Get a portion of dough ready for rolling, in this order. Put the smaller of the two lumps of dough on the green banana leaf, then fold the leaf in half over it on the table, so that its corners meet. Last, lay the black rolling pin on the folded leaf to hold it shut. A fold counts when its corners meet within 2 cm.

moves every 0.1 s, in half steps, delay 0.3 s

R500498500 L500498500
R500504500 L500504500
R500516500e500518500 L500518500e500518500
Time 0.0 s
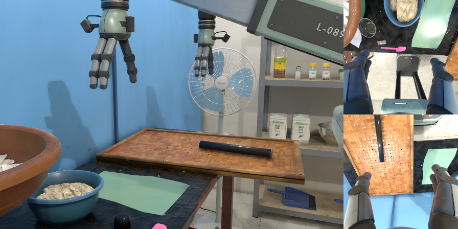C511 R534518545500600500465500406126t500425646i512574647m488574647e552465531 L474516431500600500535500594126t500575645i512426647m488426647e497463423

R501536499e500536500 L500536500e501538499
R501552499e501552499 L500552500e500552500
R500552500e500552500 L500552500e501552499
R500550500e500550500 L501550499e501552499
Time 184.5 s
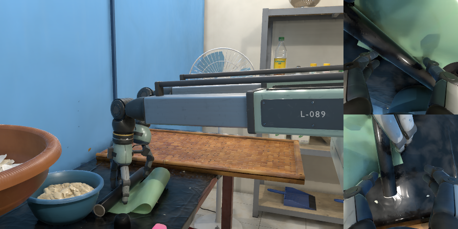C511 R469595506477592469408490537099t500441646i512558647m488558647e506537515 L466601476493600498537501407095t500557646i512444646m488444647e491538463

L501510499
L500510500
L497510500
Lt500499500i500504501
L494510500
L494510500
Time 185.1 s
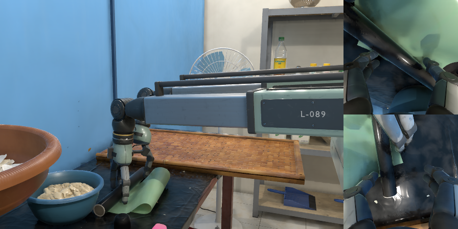C511 R469595506477592469408490537099t500441646i512558647m488558647e506537516 L466601477493600498537501407096t500557646i512445646m488444647e491538463

L493510499
L494510500t500497500i500502501
hold
hold
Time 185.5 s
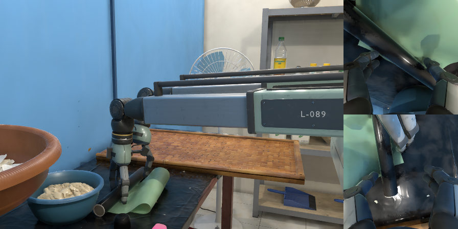C511 R469595506477592469408490537099t500441646i512558647m488558647e506537516 L466601477493600499537501407096t500558645i512446647m488444647e490538464

Lt500497501i500501501
hold
Lt500496501
R500500500500502500500 Li500501501
R500502503497504503500
R502504504493508505500
R503510508488514508500 Li500500501
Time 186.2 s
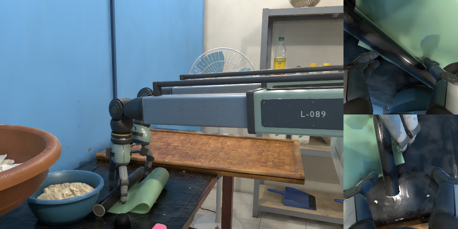C511 R469595506477592469408490537099t500441646i512558647m488558647e506537515 L465601477493600499537501407096t500558645i512445647m488444647e490538464

R503514511486516509500 Lt500496501
R503516511486514509500
R503516508489512506500
R502514504493506505500
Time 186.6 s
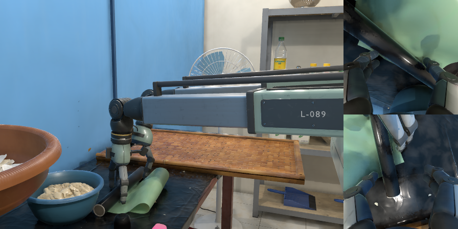C511 R470596507472590466411489543099t500441646i512558647m488558647e509538517 L465601477493600499537501407096t500558645i512445647m488444647e490538464

R500514503 L500510500497500500500
R499512501 L500508500496500502500
R500510500 L501506501493500505500i500501500
L501502501488500508500i500501500
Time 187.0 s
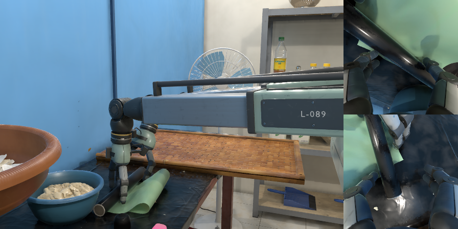C511 R470599508466586462414488550099t500441646i512558647m488558647e513543520 L465601477493600499537501407095t500557646i512444647m488444647e489538464

L502498504484500509500t500498500
R500508500501500501500 L502496504479500511500
Rt500499500 L502494504478500510500t500500499
L502496504479500508500t500502499
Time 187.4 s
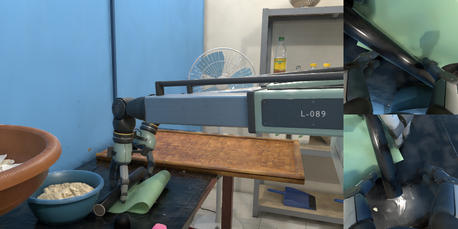C511 R470600508466586462414489550099t500441645i512558647m488558647e513544521 L465601477490599495537499407093t500555646i512444647m488444647e491538465

L500498503485500505500t500503500
R501508501 L501500501490500502500
R502508504
R503508505
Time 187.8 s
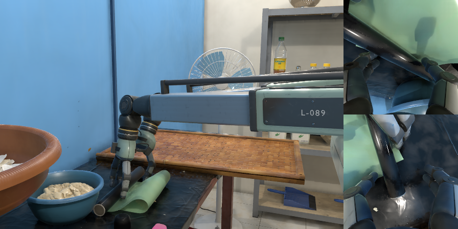C511 R470600508467586461414489550099t500441645i512558647m488558647e513544521 L465600478484597484537491407093t500555645i512444647m488444647e494538472

R505508510
R505506510
R503506508
R503506505
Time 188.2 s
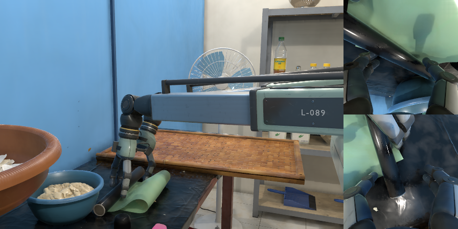C511 R470600508467586461414489550100t500441645i512558647m488558647e513544521 L465599478483597482537489408095t500557646i512444647m488444647e495538474

hold
hold
Rt500500501
hold
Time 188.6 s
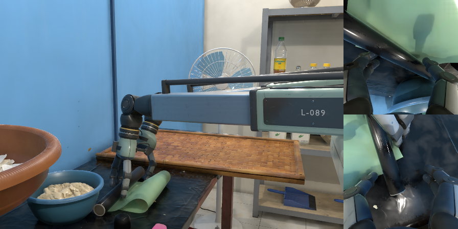C511 R471600509467586461414489550100t500440645i512558647m488558647e513544522 L465599478483597481537489408095t500557646i512444647m488444647e495538474

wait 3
R500506503t500501500
R502506504
R503506505
R503506505
R503506505
hold
R502506504
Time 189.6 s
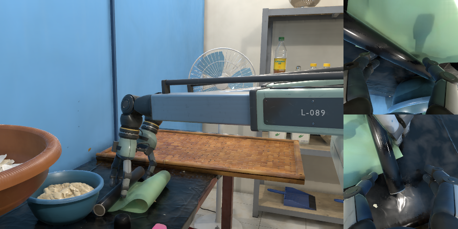C511 R471600510467586461414489550100t500440646i512558647m488558647e514544523 L465599478483597481537489408095t500557646i512444647m488444647e495538474

Rt500501500
hold
hold
R500498503
R500492503
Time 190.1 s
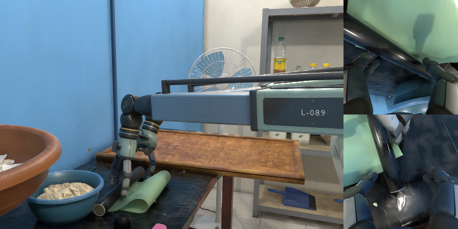C511 R471600511467586461414489550100t500440645i512558647m488558647e514544523 L465599478483597481537489408095t500557646i512444647m488444647e495538474

R499482501504502501500
R500474500504506498500
R503474500505514494500
R504480501507522490500
R504484504508528488500
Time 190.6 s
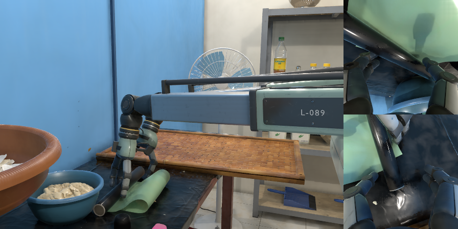C511 R471599511466586462414488550099t500441646i512558647m488558647e514543523 L465599478483597481537489408095t500557646i512444647m488444647e495537474

R504488504511534485500 Li500499500
R506494503512536484500
R507498501513538482500
R507498501513538482500
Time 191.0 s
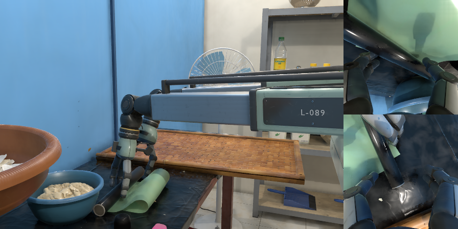C511 R472595512467589470421491560099t500441646i512558647m488558647e515538520 L465599478483597481537489408095t500557646i512444647m488444647e495537474

R509498502513538482500
R510500501512536484500
R510502501511534485500
R507504501508526488500
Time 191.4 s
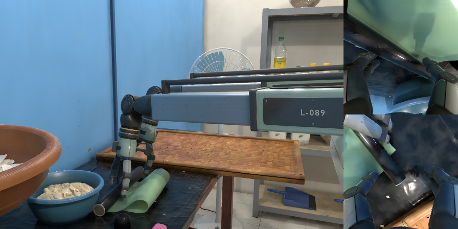C511 R473595513471594484436493577099t500441646i512558647m488558647e514535513 L465599478483597481537489408095t500557646i512444646m488444647e495538474

R506506500505518491500
R504504501
hold
hold
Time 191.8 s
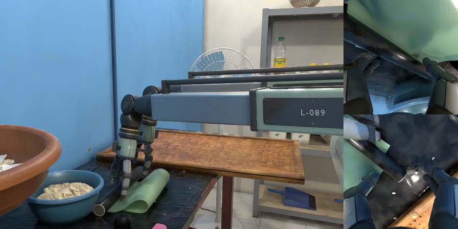C511 R475595513478597496453493588099t500441646i512558647m488558647e512534507 L465599478483597481537489408095t500557646i512444646m488444647e495538474

Li500500501
hold
R500500500
R499506499
R499514499
R500518497
R501518499
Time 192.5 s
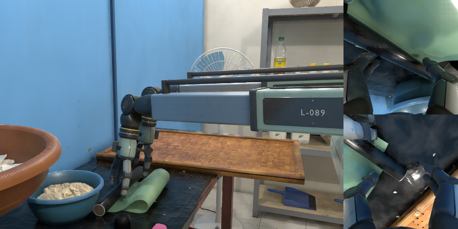C511 R476596513480598498456493590099t500441646i512558647m488558647e512534506 L465599478483597482537489408095t500557646i512444647m488444647e495537473

R500516500
R500514500
Li500499500
R500504500
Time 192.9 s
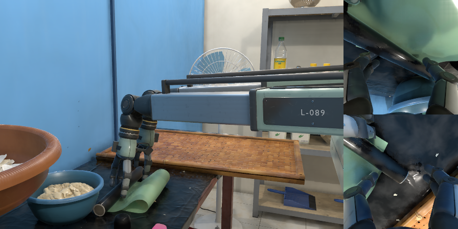C511 R476599513480598498456493590099t500441646i512558647m488558647e512537506 L465599478483597482537489408095t500557646i512444647m488444647e495537473

R500504500t500499500
hold
R500504503
R502504504
R503502505
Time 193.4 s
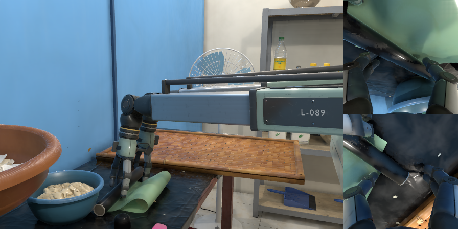C511 R476600513480598498456493590099t500441645i512558647m488558647e511538506 L465599478483597481537489408095t500557646i512444647m488444647e495538473

R503502505
R503502505
R503502505t500501500
hold
